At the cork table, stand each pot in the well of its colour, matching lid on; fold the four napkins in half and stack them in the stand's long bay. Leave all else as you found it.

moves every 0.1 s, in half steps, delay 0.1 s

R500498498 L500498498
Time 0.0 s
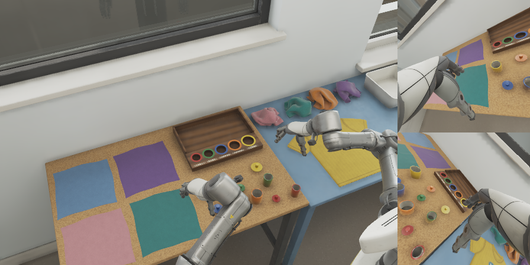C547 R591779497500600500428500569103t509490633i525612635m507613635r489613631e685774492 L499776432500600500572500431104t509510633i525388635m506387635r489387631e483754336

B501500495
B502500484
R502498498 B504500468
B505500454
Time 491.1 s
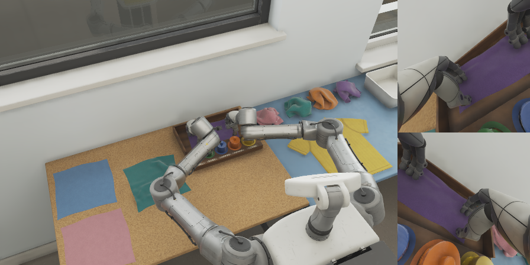C547 R537824563498600505469495595041t514522634i525579635m506580636r489581632e632773508 L495824552498600505531506405041t514478634i525420636m506420635r489419632e467781443

R502500498 L500500498
R502502498 L500502498
R500502498 L502504498
R500502498 L502506498
L500508498
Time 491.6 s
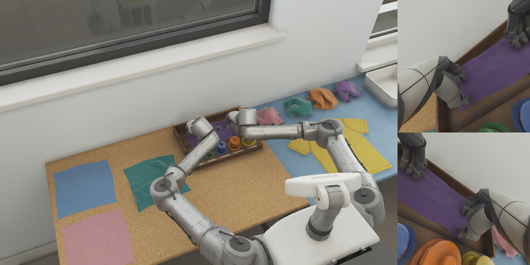C547 R537824563498600505469495595041t514522634i525579635m506580636r489581632e632774508 L495824552498600505531506405041t514478634i525420636m506420635r489419632e467781443

L500506498
R500502500t500500501 Lt500501501
hold
R500504498
Lt500502500
L500506500
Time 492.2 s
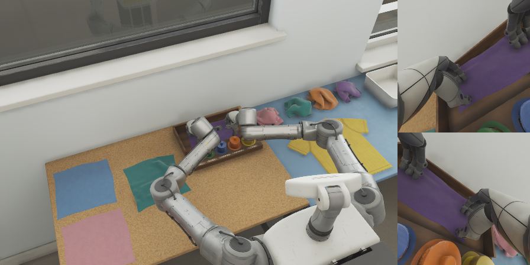C547 R538824563498600505469495595041t514522634i525579635m506580636r489581632e632774508 L495824552498600505531505405040t514477634i525420636m506420635r489419632e468781443

Rt500499500
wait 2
Rt500502500i500499500m500498500r500497500 Lt500500501i500502500m500501500r500503500
Rt501505500i500496500m500495500r500494500 Lt501496500i500505500m500504500r500506500
Ri500496500m500495500 Li500505500m500504500r500506500
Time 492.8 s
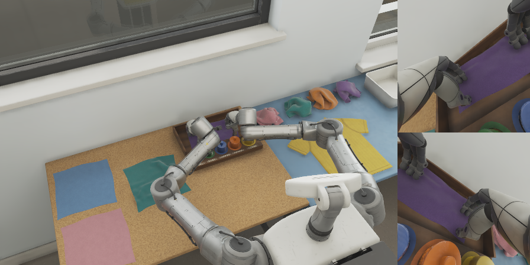C547 R537824563498600505469495595041t514522634i525579635m506580636r489580632e632774508 L495824552498600505530505405041t514478634i525421636m506421635r489420632e468781443

Rt501505500i500496500m500495500r500494500 Lt501495500i500505500m500504500r500506500
Rt501505500i500496500m500495500r500494500 Lt501495500i500505500m500504500r500506500
Ri500496500m500495500r500494500 Li500505500m500504500r500506500
Rt501505500i500496500m500494500r500494500 Lt501495500i500506500m500504500r500506500
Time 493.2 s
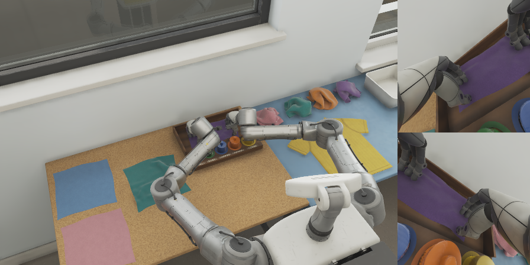C547 R537824563498600505469495595030t515526634i525574635m506573636r489572632e632774508 L495824552498600505530505405032t514475634i525428636m506426635r489428632e468781443

Rt501505500i500496500m500495500r500494500 Lt501495500i500506500m500504500r500506500
Rt501505500i500496500m500494500r500494500 Lt501494500i500506500m500504500r500506500
Rt501505500i500496500m500494500r500494499 Lt501494500i500506500m500504500r500506500
Rt501505500i500496500m500494500r500494499 Lt501494500i500506500m500504500r500506499
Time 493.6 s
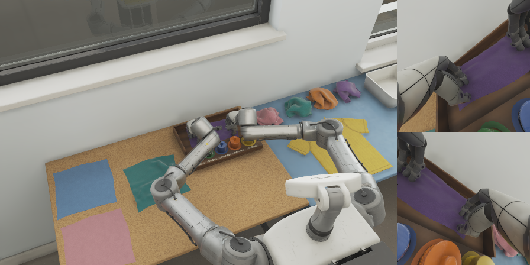C547 R537824563498600505469495595019t515531634i525569635m506566636r489564632e632774508 L495824552498600505530505405022t515472635i525435636m506431635r489436632e468781443

Rt501505500i500496500m500494500r500494500 Lt501494500i500506500m500504500r500506499
Rt501505500i500495500m500494500 Lt501494500i500506500m500505501r500506500
Rt501505500i500495500m500494499r500495500 Lt501494499i500507499m500505500
Rt501505500i500495500m500494499r500494500 Lt501493500i500507499m500505500r500505500
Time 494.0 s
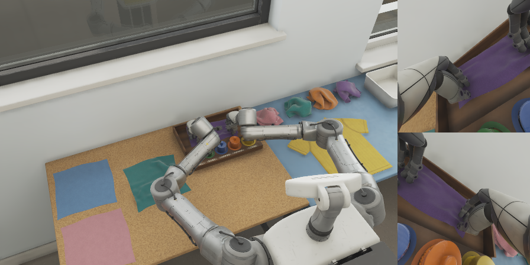C547 R537824563498600505469495595008t516537634i525563635m506558636r489557632e632774508 L495824552498600505530505405010t516466635i525442636m506436635r489444631e468781443

Rt501505500i500495500m500494500 L500504498t501494500m500506500
Rt501505500i500495500 Lt501495500m500505500
Rt501506500i500494500 Lt501494500m500506500
Rt501505499i500494499m500498499 Lt501493500m500506500
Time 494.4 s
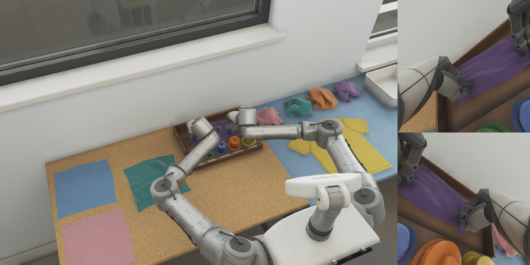C547 R537824563498600505469495595000t517540635i525558636m506553636r489552632e632774508 L495824552498600505531505405000t517460635i525449635m506443636r489448631e468781443

Rt501510497i499495498m500496498 Lt501492499
Rt503524491i497488495m499492495 Lt502491499
Rt505536484i495482492m499488494 Lt502482494i498507497m500505497
Rt505540480i495480490m499486492 Lt504470487i496514494m499508495
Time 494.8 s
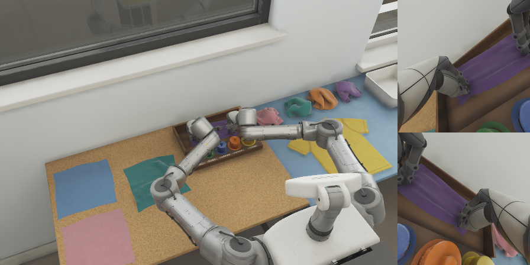C547 R537824563498600505469495595000t517541635i525555636m506554637r489551632e632774508 L495824552498600505531506405000t517458636i525448635m506448636r489449631e468781443

Rt505539481 Lt505461479i494520490m499511493
Rt505537481 Lt505462480
Rt505536481 Lt505463481m500507496
Rt505536481 Lt504465482i494523489
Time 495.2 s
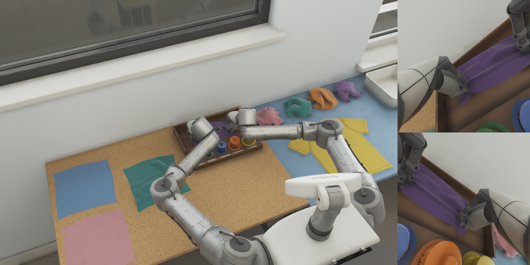C547 R537824563498600505469495595000t517544635i524555635m505552636r489551632e632774508 L495824552498600505531506405000t518453634i524446636m505455632r489449631e468782443

Rt505536481 Lt504466482
Rt505536481 Lt504466482i493522489
Rt505536481 Lt504466482m499504498
Rt505536481 Lt504466482
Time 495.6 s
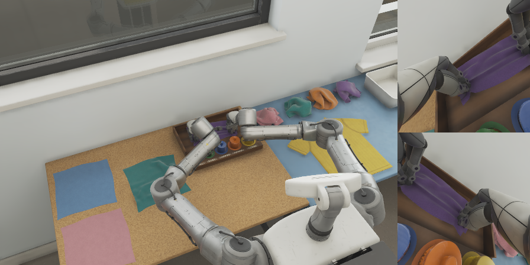C547 R537824563498600505469495595000t517544635i524555635m505552636r489551632e632774508 L495824552498600505530506405000t518452634i527447635m506455632r489449631e468782443

Rt505536481 Lt504466482
Rt505536481 Lt504467482
Rt505536481 Lt504467482
Rt505536481 Lt504467482
Rt505536481 Lt504468482
Rt505536481 Lt504468482
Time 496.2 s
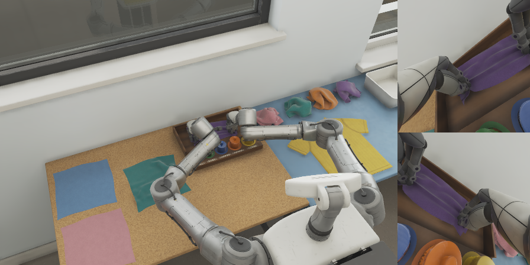C547 R537824563498600505469495595000t517544635i524555635m505552636r489551632e632774508 L495824552498600505530506405000t518450634i527446636m506455632r489449631e468782443

Rt505536481 Lt504468482
Rt505536481 Lt504469483
Rt505536481 Lt504469483
Rt505536481 Lt504469483
Rt505536481 Lt504469483
Rt505536481 Lt504469483
Rt505536481 Lt504469483
Rt505536481 Lt504469483
Rt505536481 Lt504469483
R502502500t505536481 Lt504469483
R502500500t505536481 L498498498t504469483
R502496500t505536481 L498494500t504469483
R502492500t505536481 L500490500t504469483
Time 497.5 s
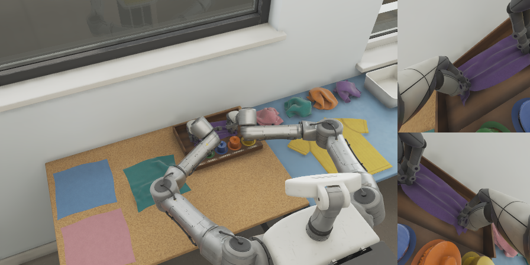C547 R537824563498600505469495595000t517544635i524555636m505552636r489551632e632773508 L495824552498600505531506405000t519449633i527445636m506458631r489449631e467781443

R500486500t505536482 L502484498498500500500t504469483
R500482500t505536482m500489494 L500480498t504469483
R500480500500502498500t505535481 L500480500t504469483
R500478500t505535481 L500480500t504469483
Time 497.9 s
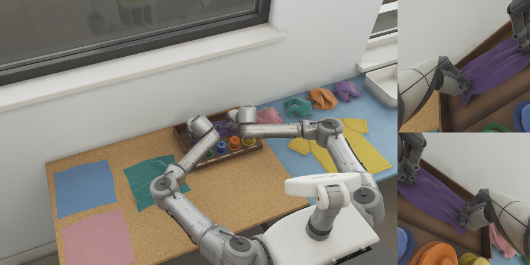C547 R537822564498600505469495595000t518545635i524556636m508552636r489551632e632772508 L495821552498600504530505405000t519449633i527445636m506458630r489449631e468780443

R500478498t504535482 L500480500t504469483
R500480500498500500500t504535482 L500478498t504469483
R500480500t504535482 L500478500498500498500t504469483
R500480500t504535482 L500480500t504469483
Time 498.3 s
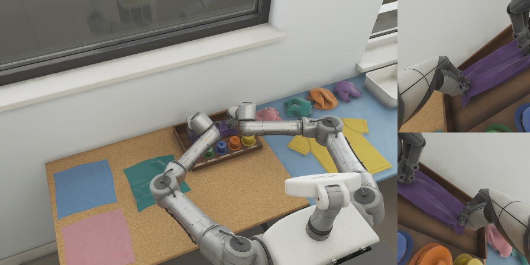C547 R537818564499600504470496595000t518545634i524556636m509552636r489551632e631770509 L495817552498600504531504405000t519449633i527445636m506458630r489449631e467778444

R500480500t504535482 L500482500t504469483
R500482500t504535482 L500482498t504469483
R500484500t504535482 L500482498t504469483
R500488500t504535482 L500486500t504469483
